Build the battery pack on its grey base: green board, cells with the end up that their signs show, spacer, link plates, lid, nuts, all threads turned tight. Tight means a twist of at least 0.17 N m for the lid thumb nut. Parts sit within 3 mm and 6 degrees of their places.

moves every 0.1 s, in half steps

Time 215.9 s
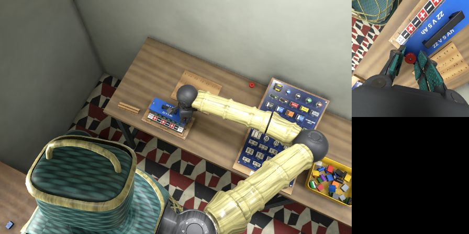C570 R514837374500600501486499599033e619758317

R498500499498394499500e500476509
R500500500500394500500
R498500499500394500500e498474510
R500498500500394500500e495474511
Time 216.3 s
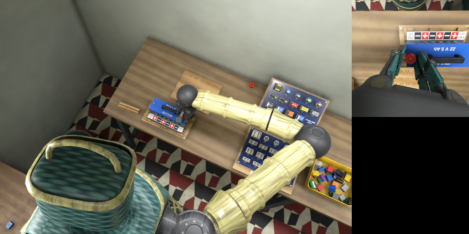C570 R514837374500600500420499560033e619753319

R498500499500392500500e498476508
R499498502500394500500
R500500500501394498500e495474511
R499498502500396500500e497480507
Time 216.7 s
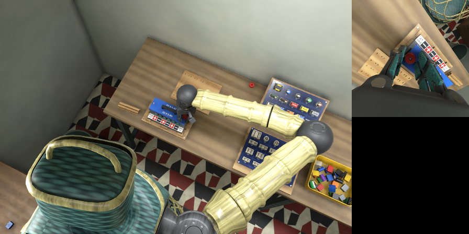C570 R514837374500600501401500484033e618747321

R498500499498428499500
R500498500500472500500
R500500500
R500500500500500500467
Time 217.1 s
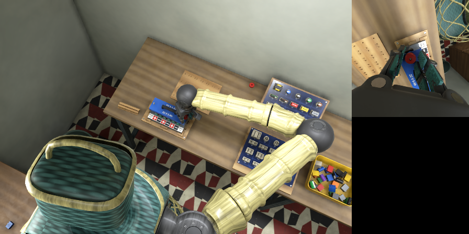C570 R514837374500600500411500454033e618745322

hold
hold
hold
R498500499500504500500
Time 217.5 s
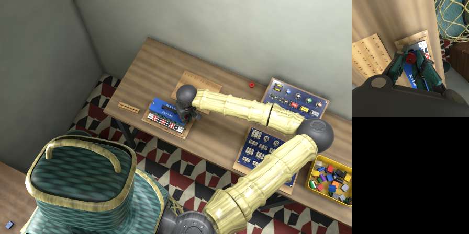C570 R514837374500600500411500454021e618745322

R498500499500536500500
R498500499500578500500e503522493
R498500499500600500500
R500500500500606500500e502526492
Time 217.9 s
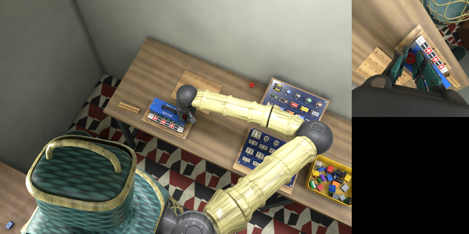C570 R514837374500600500400500500021e618748321

R500500500500606500500e502528490
R500500500500606500500
R498500499500606500500e502530490
R498500499500606500500
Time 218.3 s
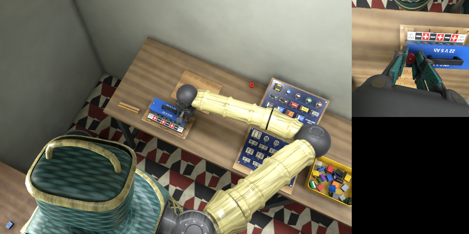C570 R514837374500600500430500571021e619754319

R498500499500606500500e500530491
R500500500500606500500
R500500500500608500500e501528489
R500498500500606500500
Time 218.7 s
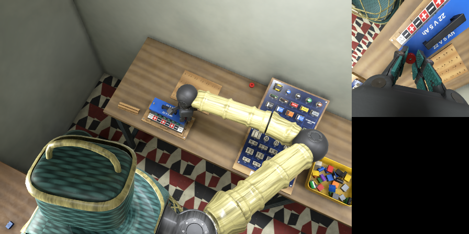C570 R514837374500600500492500600021e619760317

R498498499500606500500e498532490
R498498499500606500500
R498498499500606500500e498530490
R500498500500606500500
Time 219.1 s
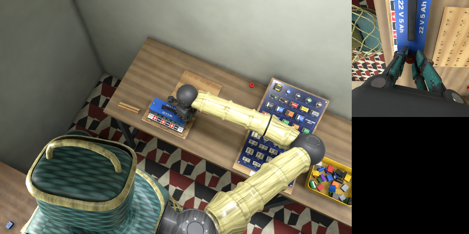C570 R514837374500600500572500569021e619766315

R500498500500606500500e496532489
R500498500500606500500
R498498499500606500500e496530489
R498498499501608498500
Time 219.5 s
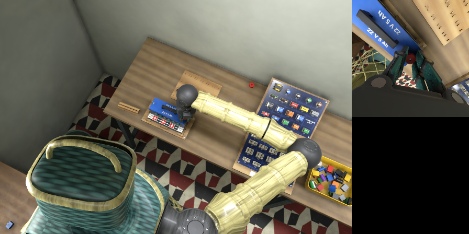C570 R514837374500600500600500497021e618772312

R498498499501606498500e494534489
R500498500500606500500
R500500500500606500500e492536488
R500500500500608500500
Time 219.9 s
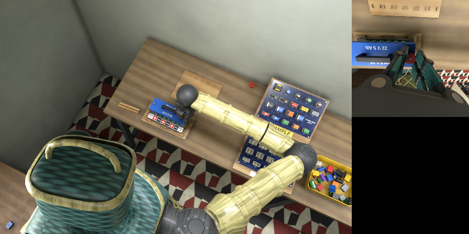C570 R514837374500600500575500434021e617779310

R500500500501608498500e492536488
R500500500501606498500
R500500500500574500500
R500500500500534500500
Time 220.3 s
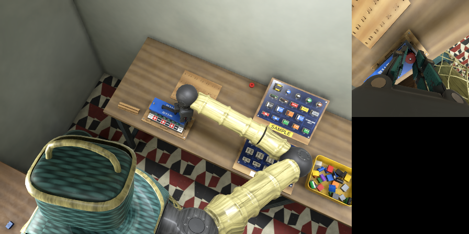C570 R514837374500600500507500400024e615785308

hold
hold
R500500500500510500500
R500500500500520500500e495512496
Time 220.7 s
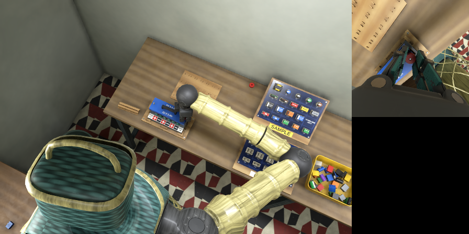C570 R514837374500600500500500400023e615786308

R500500500500516500500
hold
hold
R500500500500500500514
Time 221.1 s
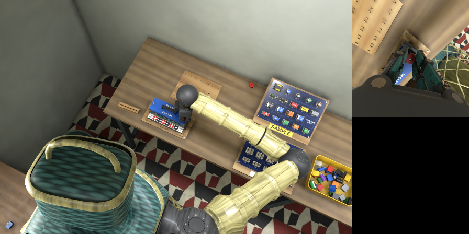C570 R514837374500600500493500400022e615787307

hold
hold
hold
R497500501501494498500
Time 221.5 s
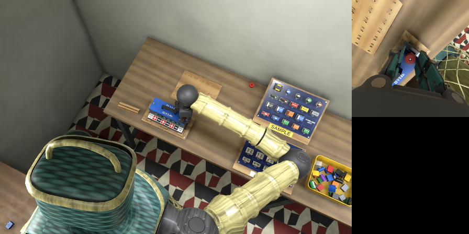C570 R514837374500600500493500400036e615787307

R497500501500456500500
R498500499500416500500e508472511
R500498500500398500500
R500498500500394500500e508468511
